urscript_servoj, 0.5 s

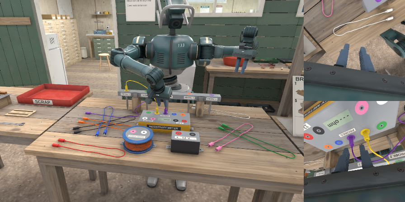R joints 92 10 -100 63 -55 96 65, 453 -17 128, -51 13 -85, -23 -97 -1, 26. L joints 96 113 -63 134 -64 106 -18, 220 397 257, 12 -12 -99, -71 -71 0, 26. Torso joints 417. Base. Camera 1358 61 539, -91 -13 -40, -15 99 0
servoj([1.6099, 0.1799, -1.7384, 1.0934, -0.9615, 1.6779, 1.1331]) # right
rq_move(195) # right
servoj([1.6801, 1.9767, -1.0972, 2.3409, -1.1161, 1.8419, -0.3206]) # left
rq_move(195) # left
set_torso([0.417])
set_base([0.000, 0.000, 0.0000])

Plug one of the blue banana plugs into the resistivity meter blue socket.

servoj([1.7902, 0.5359, -1.8182, 1.6049, -1.3711, 1.4296, 1.1080]) # right
set_base([0.000, 0.000, 0.0001])
